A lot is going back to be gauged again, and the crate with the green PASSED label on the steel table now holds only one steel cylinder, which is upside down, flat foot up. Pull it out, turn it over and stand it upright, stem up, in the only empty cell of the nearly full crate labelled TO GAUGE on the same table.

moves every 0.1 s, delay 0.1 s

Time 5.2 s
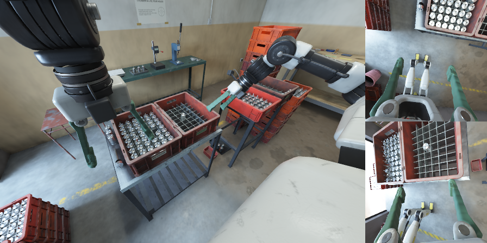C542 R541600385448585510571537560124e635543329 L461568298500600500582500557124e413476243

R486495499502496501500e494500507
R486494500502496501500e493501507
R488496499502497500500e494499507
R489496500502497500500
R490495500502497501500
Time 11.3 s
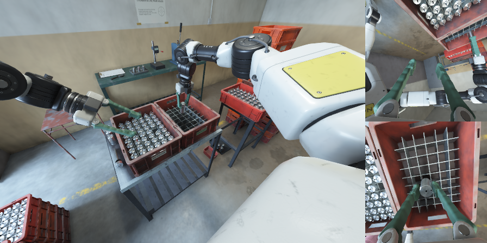C542 R498617420492599512583500556033e551529357 L455582335579559515506468594058e377531247

R492451491e493465491 L495510525498490486500
R486455484e494467490 L495509525498490486500
R480461477e493469489 L494509525498490487500
R474470472e492473489 L494508525498489487500
R470479467e490480491 L495508525498489486500
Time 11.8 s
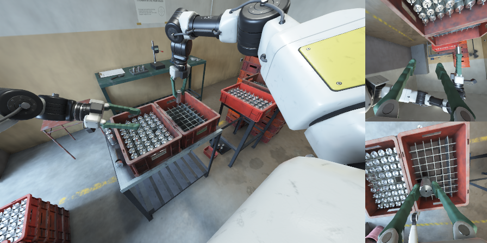C542 R491593412492599512583500556033e549510352 L452587349588538528481474595058e378548248

R467488465e488486492 L494510525498490486500
R466492465e486487491 L494510526498490487500
R467495464499499500500e485491492 L495508524498489487500
R467494463e484493492 L495507520498489486500
R467494464e482495492 L495505517498489486500
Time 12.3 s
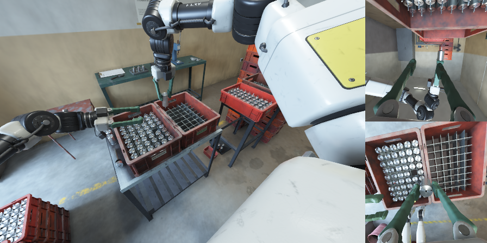C542 R473589392493599511582500557033e542503348 L449592363588517544458487590058e383565250

R469495466e481495491 L497505513498490487500
R475495472 L497502510499492489500
R482496480 L498501506499493491500
R490497489 L499500503
R496498495
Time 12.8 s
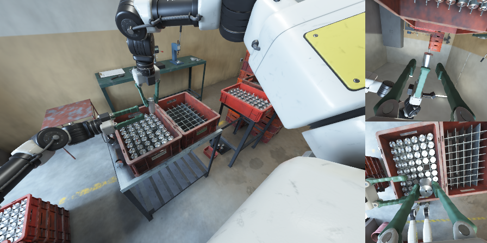C542 R459587377493599511582500557033e532500344 L447594369582501557443500582058e386579246

R499498498
hold
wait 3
L501500500
L502500499
hold
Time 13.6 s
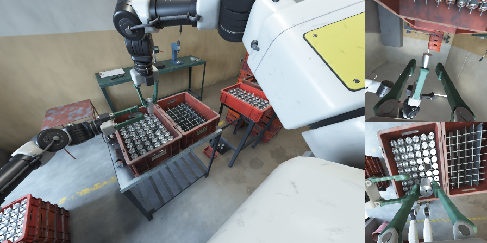C542 R458587377493599511582500557033e532500343 L447593369582501557443500582058e386580246

hold
hold
R500499500499500499500 L507500505
R500499500498500498500e488495493 L515500511500499499500
R500499501498500497500e485493490 L524499517
